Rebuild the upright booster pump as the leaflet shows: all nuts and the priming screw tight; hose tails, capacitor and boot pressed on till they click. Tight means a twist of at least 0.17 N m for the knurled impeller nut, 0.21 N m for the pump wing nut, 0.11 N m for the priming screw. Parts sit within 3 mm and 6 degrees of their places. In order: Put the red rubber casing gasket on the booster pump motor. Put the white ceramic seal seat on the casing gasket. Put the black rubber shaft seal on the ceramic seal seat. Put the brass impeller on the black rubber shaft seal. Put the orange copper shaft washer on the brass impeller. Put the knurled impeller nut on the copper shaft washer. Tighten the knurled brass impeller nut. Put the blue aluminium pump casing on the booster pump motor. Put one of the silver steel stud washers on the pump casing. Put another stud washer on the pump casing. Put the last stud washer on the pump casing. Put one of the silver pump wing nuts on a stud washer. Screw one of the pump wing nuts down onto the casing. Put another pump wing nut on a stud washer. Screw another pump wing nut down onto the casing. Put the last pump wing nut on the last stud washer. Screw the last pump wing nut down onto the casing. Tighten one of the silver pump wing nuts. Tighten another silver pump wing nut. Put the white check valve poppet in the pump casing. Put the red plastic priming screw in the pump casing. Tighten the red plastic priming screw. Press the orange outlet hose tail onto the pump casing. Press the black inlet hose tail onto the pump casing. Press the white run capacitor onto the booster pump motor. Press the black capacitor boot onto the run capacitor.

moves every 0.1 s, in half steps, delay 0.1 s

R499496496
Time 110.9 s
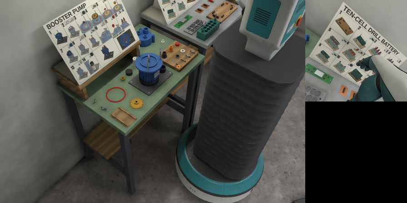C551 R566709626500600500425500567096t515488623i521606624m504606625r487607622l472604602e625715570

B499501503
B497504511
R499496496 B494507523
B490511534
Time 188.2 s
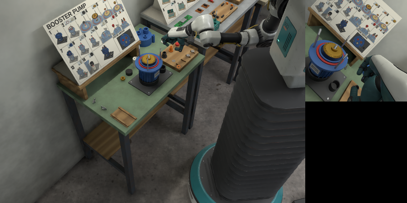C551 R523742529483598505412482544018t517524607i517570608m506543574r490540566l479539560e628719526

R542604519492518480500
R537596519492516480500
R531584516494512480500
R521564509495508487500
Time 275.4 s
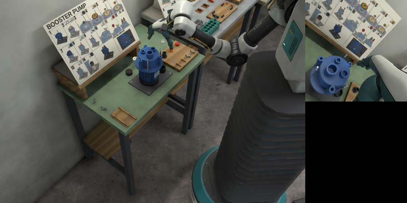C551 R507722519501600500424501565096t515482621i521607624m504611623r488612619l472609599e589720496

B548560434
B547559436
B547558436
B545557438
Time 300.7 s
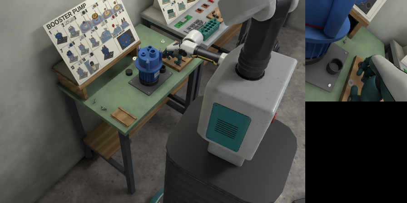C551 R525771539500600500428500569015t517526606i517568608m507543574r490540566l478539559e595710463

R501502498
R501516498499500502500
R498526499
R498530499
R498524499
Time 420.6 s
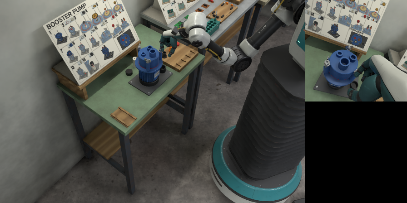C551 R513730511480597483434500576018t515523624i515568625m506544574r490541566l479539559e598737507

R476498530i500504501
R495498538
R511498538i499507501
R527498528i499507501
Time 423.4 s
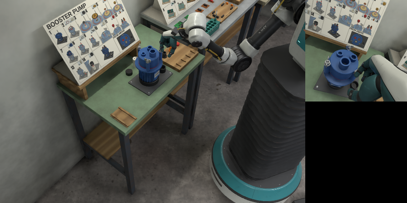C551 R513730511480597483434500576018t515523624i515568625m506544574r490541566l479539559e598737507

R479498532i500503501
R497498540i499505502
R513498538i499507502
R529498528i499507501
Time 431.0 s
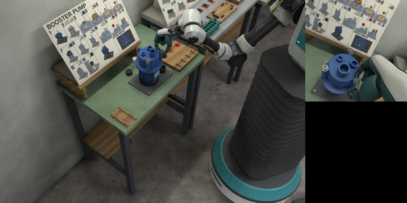C551 R509731516482597481427500569019t515523624i515570625m506544574r490541566l479539559e596737516

R511496512
R513496513
R517496510
R518496508i498502500
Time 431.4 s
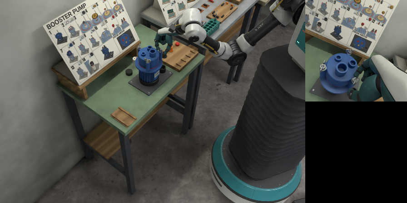C551 R509731517482597481427500568018t515523624i516569625m506544574r490541566l479539559e596738518

R520496508500502500500
R504496499500500500500i497500500
hold
hold
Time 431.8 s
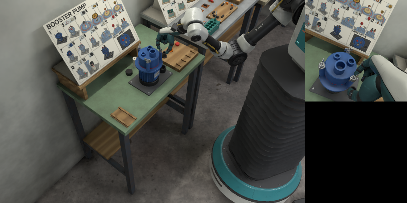C551 R511731518482596480426500568020t515523624i516572626m506544574r490541566l479539559e597738519

hold
Ri499498500
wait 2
R507496503i499498499
R510496506
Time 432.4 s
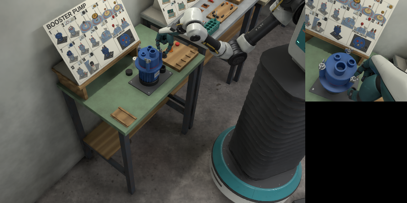C551 R510731518482596481426500568019t515523624i515571626m506544574r490541566l479539559e597738519

R514496505
R518496506i499497499
R521496503
R523496503i499495499
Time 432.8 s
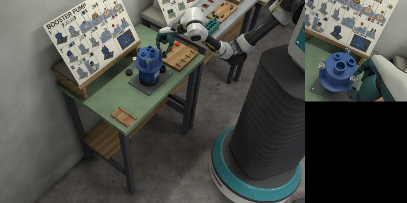C551 R511731518482596480426500567020t515523624i515573626m506544574r490541566l479539559e597739520

R525496502i499494499
R525498500i499491499
R521498501i498489498
Ri498486498
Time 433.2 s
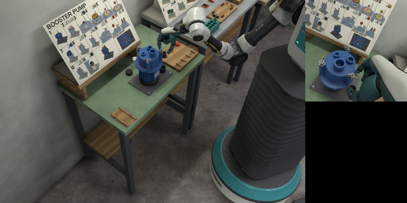C551 R513731518482596480426500567023t515523624i516578626m506544574r490541566l479539559e599740520

R515498503i498484497
Ri498482497
Ri499481496
Ri500480496
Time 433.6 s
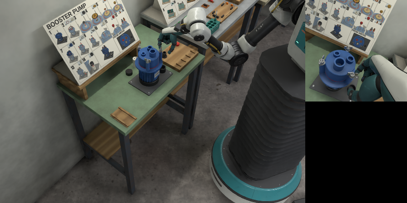C551 R514731518481596480426500567023t515523624i515578626m506544574r490541566l479539559e599740519

Ri500479496
Ri500478495
R514498497i501477495
R516498490i502477495
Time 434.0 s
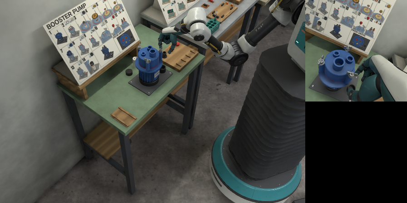C551 R514731518481596480426499567022t515523624i514576626m506544574r490541566l479539559e599740520

R517498486i502476495
R521498483i503475494
R519498485i503473493
Ri504471493
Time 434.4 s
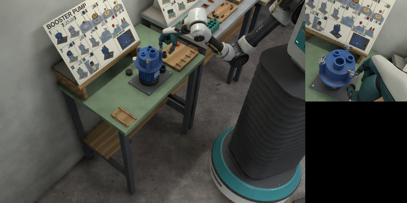C551 R515731517481596481426499568023t515523624i513578626m506544574r490541566l479539559e600740517

Ri505468492
Ri505466491
Ri505465491
R512498489i505464490
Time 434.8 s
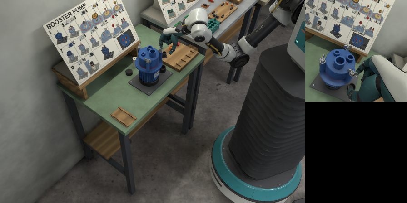C551 R515731517481596481427499568023t515523624i514579626m506544574r490541566l479539559e600740516

Ri506463489
Ri506463489
R512498491i506462488
Ri506463489
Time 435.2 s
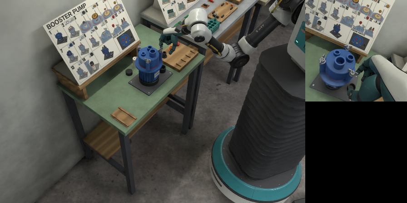C551 R515731517481596481427499568023t515523624i513578626m506544574r490541566l479539559e600740516

R513498487
R515498484
hold
hold
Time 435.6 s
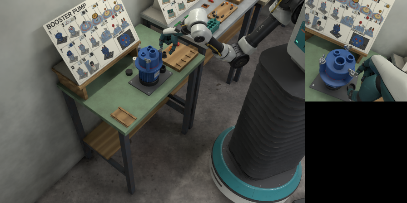C551 R515731517481596481427499568023t515523624i513578626m506544574r490541566l479539559e600740516

R513498485
hold
hold
R512498489
hold
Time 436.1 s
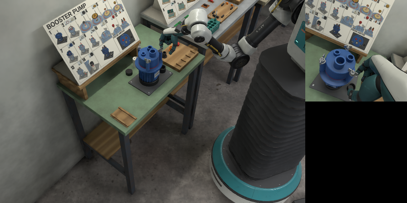C551 R515731517481596482427499568023t515523624i513578626m506544574r490541566l479539559e600740515

hold
R513498487
hold
hold
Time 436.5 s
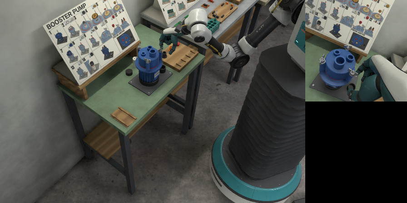C551 R515731517481596481427499568023t515523624i513578626m506544574r490541566l479539559e600740515

hold
R512498489
R512498491
R512498489
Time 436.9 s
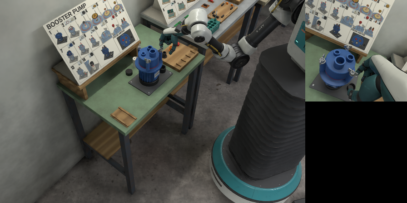C551 R515731517481596481427499568023t515523624i513578626m506544574r490541566l479539559e600740515

hold
R513498487
hold
hold
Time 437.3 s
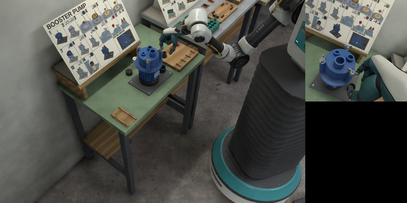C551 R515731517481596481427499568023t515523624i513577626m506544574r490541566l479539559e600740516

hold
R502498501
R493498512
R489494515
R492492508
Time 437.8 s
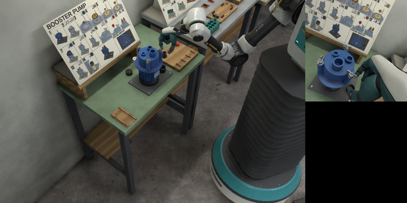C551 R513731519482597481427499568017t515523624i515567625m506544574r490541566l479539559e599740518

hold
R503490497i504480492
Ri504484493
Ri503486494
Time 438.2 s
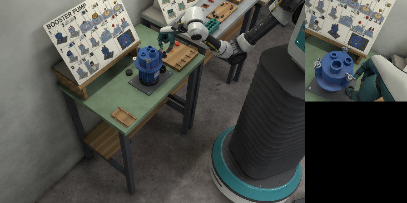C551 R512731520483597481427500568014t515523624i517560624m506544574r490541566l479539559e598739521

Ri502487495
R500492492500504502500i501489495
R493494487500514502500i501491496
R490494486499516502500i500493497
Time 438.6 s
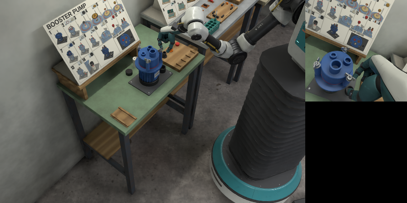C551 R512731520482597482428500570014t515523624i518560623m506544574r490541566l479539559e598739521

R495496489498510500500i499495498
R498496492i500497499
R499498494500500500500i499499500
Ri499501501
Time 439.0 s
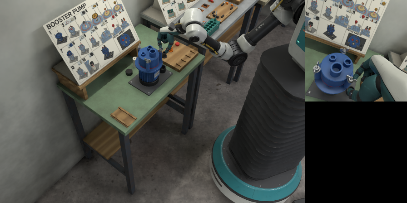C551 R511731519481596482433500574014t515523624i517560623m506544574r490541566l479539559e596738517

Ri499503501
R503498495i499504501
R507500496i499506501
R511498495i499506502
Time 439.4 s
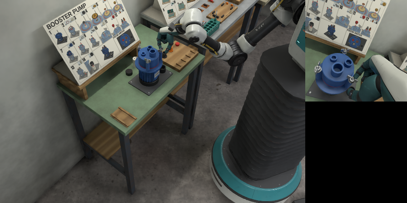C551 R511731519480596482433500574015t515523624i516563624m506544574r490541566l479539559e596738517

R513498495i499506502
R515496494i500504501
R515496494i500503500
R515496492
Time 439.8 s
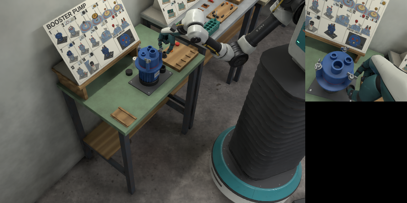C551 R513731518480596482433500574019t515523624i515570626m506544574r490541566l479539559e598738516

R513496493i499500500
R512498491i500498500
R512498489
R511498485i501494499
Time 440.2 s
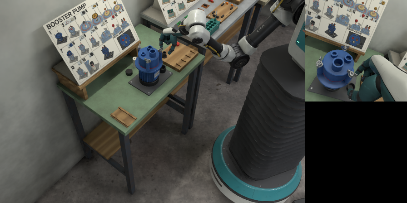C551 R515731517480596482433500574022t515523624i515576626m506544574r490541566l479539559e599739515

R508496484i501491499
R506498482i501488498
R504498481i501485498
R501498479i502482498
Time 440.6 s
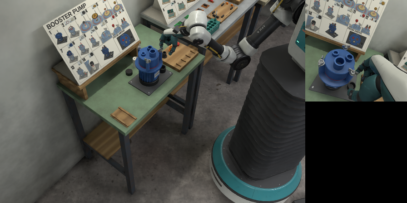C551 R515731516480596483433499574025t515523624i514581626m506544574r490541566l479539559e599739512

R499498478i503479497
R504496499500500500500i504476497
Ri504474496
Ri505472495
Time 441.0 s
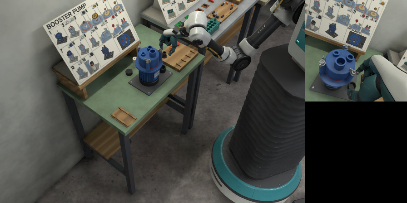C551 R515731516480597484434499575024t515523624i514580626m506544574r490541566l479539559e599739510

Ri504473494
Ri504472494
Ri504471493
Ri504470493
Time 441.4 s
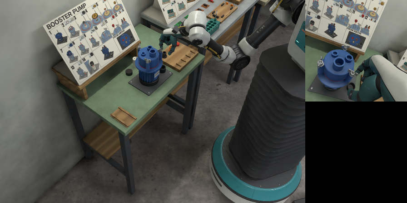C551 R515731516480597484434499575023t515523624i515577626m506544574r490541566l479539559e599739512

R506496492i504469492
R507498496i504468492
R511498493i504468491
R511498487i504469491
R512498483i503469490
